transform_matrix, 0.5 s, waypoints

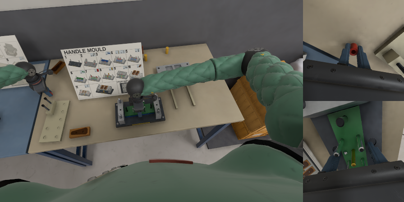R 520 2 896, 0 0 -100, -100 0 0, 70. L 727 543 870, -1 0 -100, -93 -36 1, 19. Base. Head -9 60. Camera 131 -5 1654, 49 -8 -87, -15 -99 0
right matrix: 0.001 -1.000 -0.003 0.520 -1.000 -0.001 -0.001 0.002 0.001 0.003 -1.000 0.896; gripper: 0.070
left matrix: 0.364 -0.932 -0.008 0.727 -0.932 -0.364 -0.002 0.543 -0.001 0.008 -1.000 0.870; gripper: 0.019
base: 0.000 0.000 0.000
head: -0.154 1.041

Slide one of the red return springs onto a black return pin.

right matrix: 0.001 -1.000 -0.003 0.526 -1.000 -0.001 -0.001 -0.015 0.001 0.003 -1.000 0.991
left matrix: 0.351 -0.936 -0.005 0.721 -0.936 -0.351 -0.002 0.528 0.000 0.006 -1.000 0.967; gripper: 0.000
head: -0.153 1.040
